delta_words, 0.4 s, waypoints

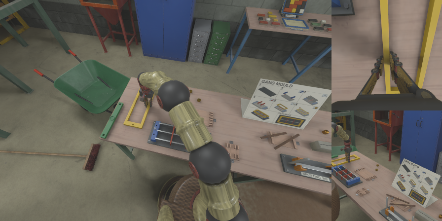R -131 849 588, 0 100 0, -97 0 23, 17. Base. Camera 871, 0 85 53, 100 0 0

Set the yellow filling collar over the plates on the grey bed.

R right 7 up 63 near 6 tipaway 0 close 10 B500500500
